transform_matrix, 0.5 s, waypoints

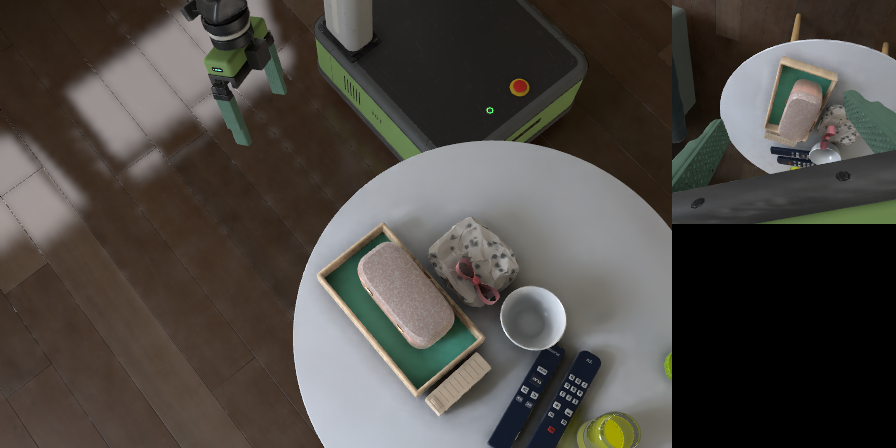R 169 -617 408, 41 -11 -91, -42 86 -29, 110. Camera 744 -854 1616, -28 17 -95, 63 78 -5
matrix: -0.812 -0.418 0.408 0.169 -0.498 0.860 -0.110 -0.617 -0.305 -0.292 -0.906 0.408; gripper: 0.110

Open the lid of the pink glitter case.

matrix: -0.066 -0.778 0.625 0.265 -0.995 0.008 -0.095 -0.605 0.068 -0.628 -0.775 0.442
